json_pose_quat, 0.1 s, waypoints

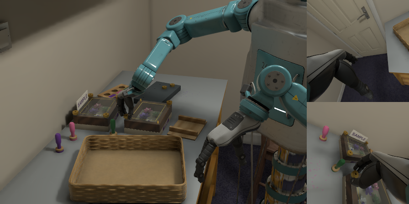R 439 -465 865, 0 -1 -100, 19 -98 1, 26, tips 15 27 124, 25 67 126, 7 69 125. L 478 233 1056, 0 0 -100, -100 0 0, 96, tips 15 12 123, 21 -106 124, 4 -106 125. Base. Camera 917 809 1547, -39 -82 -42, -90 43 -1
{"right": {"position": [0.439, -0.465, 0.865], "rotation": [0.004, 0.995, 0.097, -0.001], "gripper": 0.026, "thumb": [0.015, 0.027, 0.124], "index": [0.025, 0.067, 0.126], "middle": [0.007, 0.069, 0.125]}, "left": {"position": [0.478, 0.233, 1.056], "rotation": [0.001, 0.707, -0.707, 0.000], "gripper": 0.096, "thumb": [0.015, 0.012, 0.123], "index": [0.021, -0.106, 0.124], "middle": [0.004, -0.106, 0.125]}, "base": [0.000, 0.000, 0.000]}

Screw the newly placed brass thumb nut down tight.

{"right": {"position": [0.438, -0.465, 0.865], "rotation": [-0.002, 0.942, 0.335, -0.001], "gripper": 0.027, "index": [0.025, 0.068, 0.126], "middle": [0.007, 0.068, 0.125]}}
